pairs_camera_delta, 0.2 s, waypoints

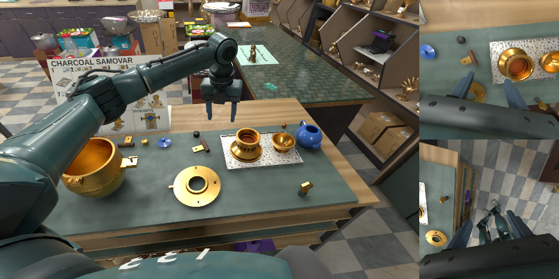R 386 109 224, 0 72 69, 53 59 -61, 72. L 37 -74 614, 4 70 71, 98 12 -17, 62. Base. Head 23 44. Camera 545, 0 -72 -70

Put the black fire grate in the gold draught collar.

L: position x=-54 y=-4 z=-3 rotation rx=-0.5 ry=-10.8 rz=-10.4 grip=-30 | base forward=+0 left=+0 turn_left=+0.0
